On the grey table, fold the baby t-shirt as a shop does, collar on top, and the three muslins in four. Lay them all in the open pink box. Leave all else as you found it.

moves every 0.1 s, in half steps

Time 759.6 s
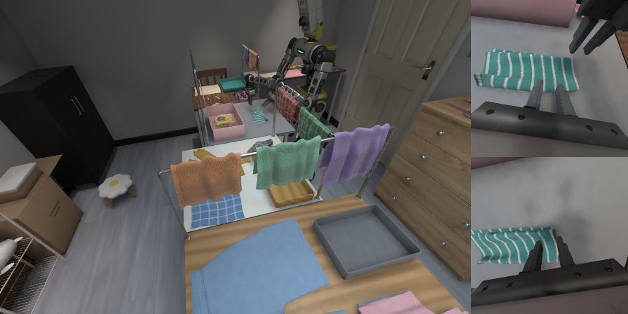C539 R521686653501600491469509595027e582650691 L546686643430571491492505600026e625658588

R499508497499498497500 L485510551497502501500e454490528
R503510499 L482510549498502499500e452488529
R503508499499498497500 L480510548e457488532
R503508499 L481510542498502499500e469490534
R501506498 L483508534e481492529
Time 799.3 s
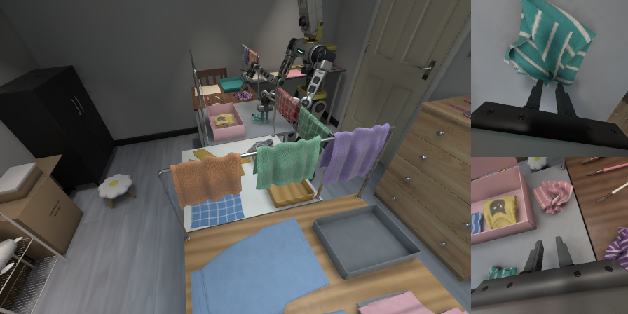C539 R502657665444582488480500598025e588654694 L546695598499600499599501517026e611650569

L501522503502512496500
L501514503501510498500
L502508501
hold
L500500500
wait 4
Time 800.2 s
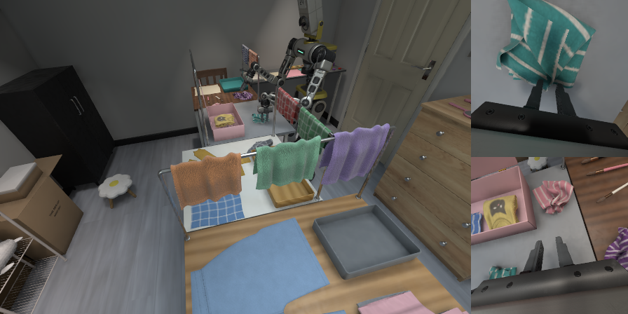C539 R502657665444582488480500598025e588654694 L546698598500600500599500511026e611650569

L499498502
hold
L500500500
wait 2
L502500501500500500497
hold
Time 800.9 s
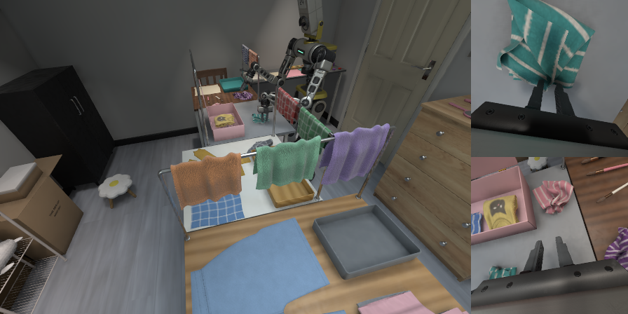C539 R502657665444582488480500598025e588654694 L546697599500600500599500511023e611650569

L503500499500500500497
L504500500
L504500500500500500497
hold
L503500499500500500497
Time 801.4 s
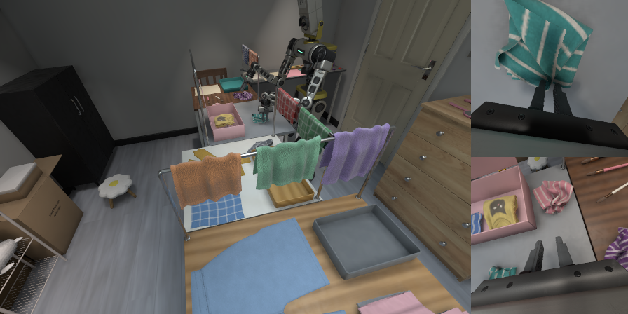C539 R502657665444582488480500598025e588654694 L547698599500600500599500511014e612650569

hold
L504500502500500500497
L504500502
L503500499500500500497
hold
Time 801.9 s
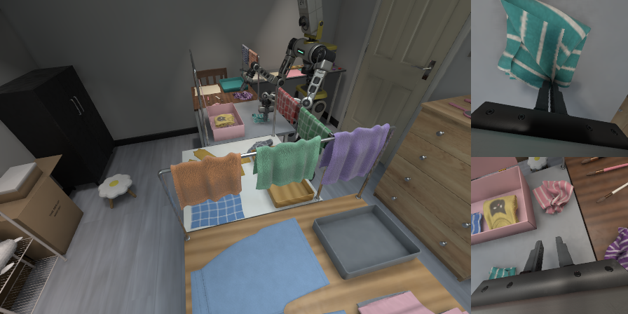C539 R502657665444582488480500598025e588654694 L548698599500600500599500511006e613650568

L500500500500500500497
hold
hold
hold
L500498500500498500500
L502492501500496500507
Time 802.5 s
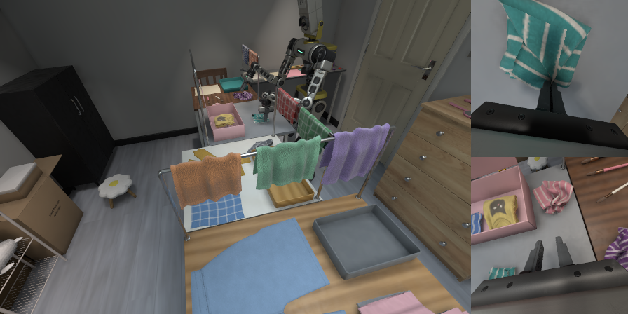C539 R502657665444582488480500598025e588654694 L548697599500600500599501512002e613650568

L506488501500492500500e504504509
L510486503500490500500
L512488504500488500500
L514492503498486499500
L513496505500486500500
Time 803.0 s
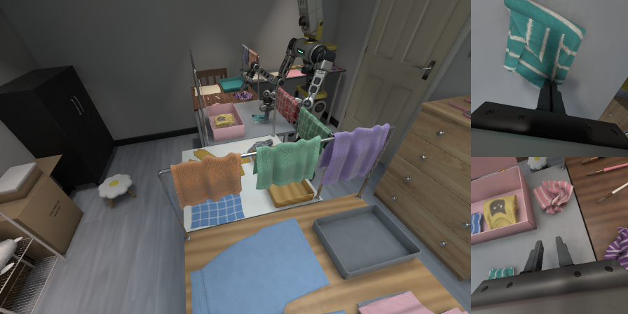C539 R502657665444582488480500598025e588653694 L551694600500600499597501523002e615651570

L514498507501486498500
L514498507501486498500
L514500507500486500500
L514502507500488500500
L514504507500488500500
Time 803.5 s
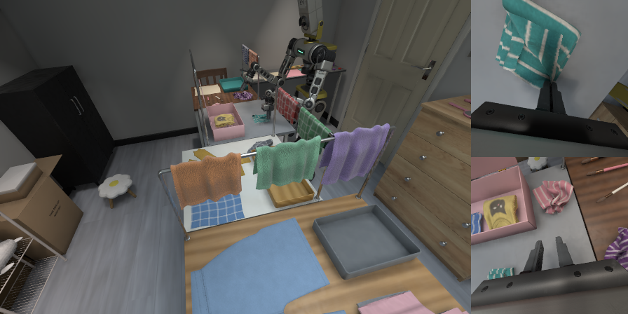C539 R502657665444582488480500598025e588653694 L555694602500600500594500535002e618653571

L512506508500486500500
L512508508500488500500
L508508506500492500500
L504506504500496500500
hold
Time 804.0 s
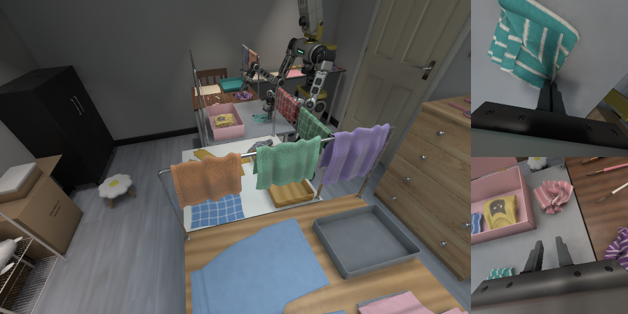C539 R502657665444582488480500598025e588653694 L557696603500600500590500543002e621654573

hold
hold
L500500500500500500522
hold
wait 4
L500496500
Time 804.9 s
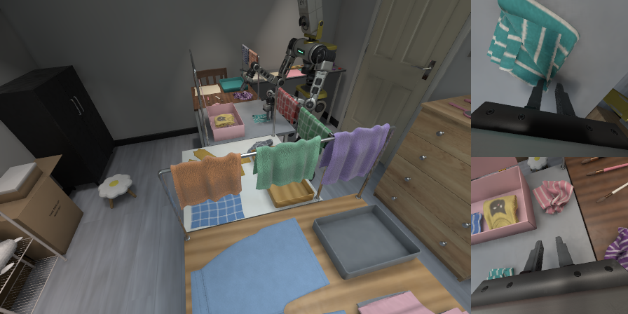C539 R502657665444582488480500598025e588653694 L557696603500600500590500543024e621654573

L501492498
L499486497
L498478495
L494474495
L488476496500504500500
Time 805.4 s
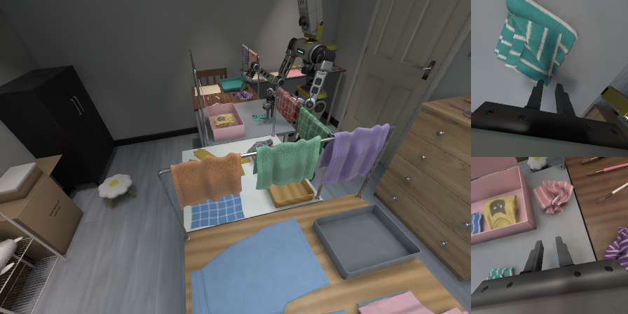C539 R502657665444582488480500598025e588653694 L556691602500600500590500543024e620654573

L479480498500508500500
L470484498500512500500
L466488496500514500500
L466494496500514500500
L465500498500514500500
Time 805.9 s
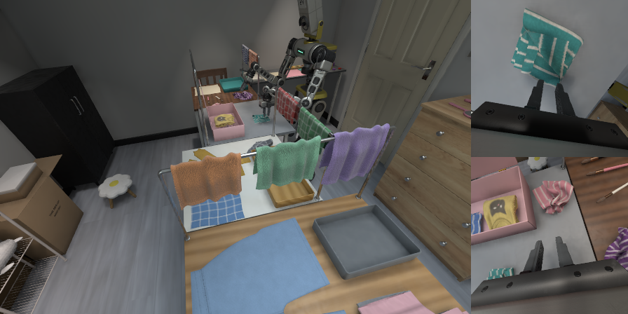C539 R502657665444582488480500598025e588653694 L549687601500600499595500533024e612651572

L465502503500514500500
L469504504500512500500
L470508505500512500500
L476508503500510500500
L483506503499506502500
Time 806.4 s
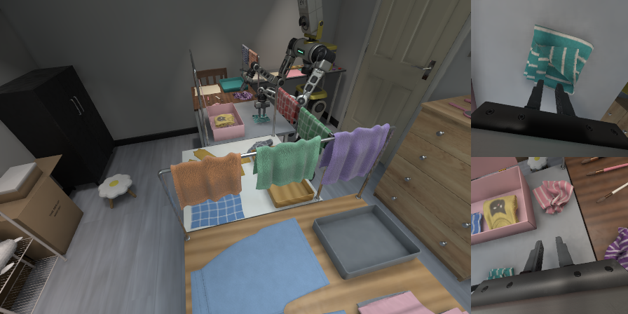C539 R502657665444582488480500598025e588653694 L540689602501600499598499521024e604648573

L490504502
hold
hold
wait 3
L501500498
hold
